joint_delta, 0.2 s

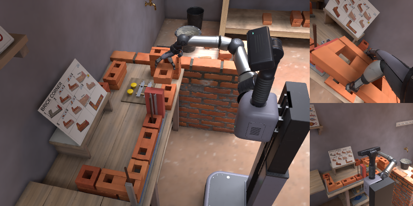R joints 139 72 48 87 -72 -57 13, 544 -346 318, -1 21 -98, 100 1 -1, 81, tips 12 -11 101, 17 99 97, 3 99 100, -10 99 96. Torso joints 756. Base. Camera 254 889 1344, 20 -66 -72, -97 -23 -7

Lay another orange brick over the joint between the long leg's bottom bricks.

R531494517634425489663500t500527503i500487504m500489502r501496501 B500500500
